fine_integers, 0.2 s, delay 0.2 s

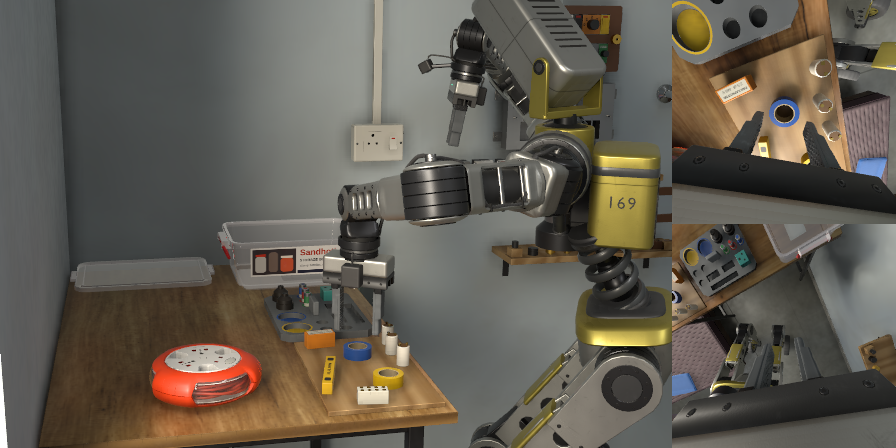R 269 -181 323, 16 5 -99, 26 -96 -1, 30. L 344 264 65, 1 0 -100, -100 5 -1, 56. Base. Camera -58 1747 594, 28 -93 -23, -96 -29 1
26938,-18132,32288,-30751,-4121,-2591,2987,34432,26357,6460,-21627,22764,-108,5633,0,0,0

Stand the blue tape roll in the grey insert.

26927,-18138,32289,-30755,-4123,-2600,2987,34322,26290,5520,-21641,22766,-49,5633,-18,3,-3
